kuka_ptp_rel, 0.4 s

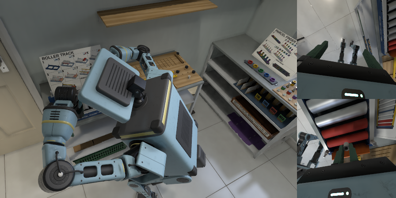R joints 116 68 -67 122 -83 106 20, 424 -324 918, -1 0 -100, 58 -81 -1, 17. L joints 154 34 -86 109 -59 101 -101, 413 129 1066, 0 0 -100, 0 -100 0, 110. Torso joints 315. Base. Camera 29 598 1880, 7 -66 -75, -98 -19 7

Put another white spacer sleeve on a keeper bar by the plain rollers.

R: PTP_REL {A1 6.98, A2 -20.18, A3 -9.50, A4 -14.27, A5 -2.77, A6 -2.69, A7 5.30}
R: GRIP(8.5)
